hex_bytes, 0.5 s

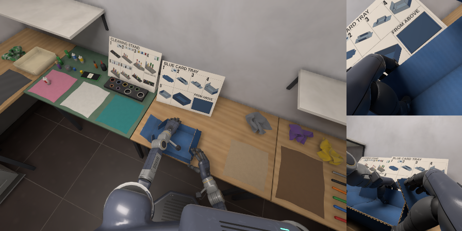R 149 925 256, -57 50 65, 14 -72 68, 93, tips 15 -6 125, 21 103 125, 4 101 126, -13 100 122, -28 101 104. L 74 982 485, 24 85 46, -41 52 -75, 29, tips 10 -31 120, 21 -76 125, 4 -75 125, -12 -71 121, -28 -77 109. Base. Camera 1004, 4 86 50, 100 -5 0

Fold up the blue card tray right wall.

7EE87084A88B6D7760A9E81A9E37D87FE6EE8158017618008017AD7FF7FF7BA819800800800800800800962800800800800800800800800800800800800800800800800800800
